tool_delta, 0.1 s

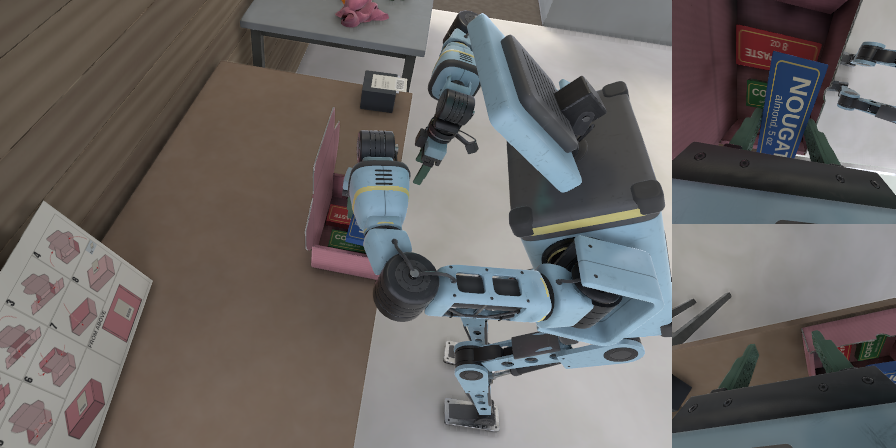R 272 862 922, -20 98 4, -19 0 -98, 75. L 121 856 748, 0 100 -1, 97 -1 -24, 57. Base. Camera 1762, 5 77 64, 100 -6 0

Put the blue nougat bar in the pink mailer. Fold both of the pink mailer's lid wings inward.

R500500500500500500500 L521489503501501497499 B500500500
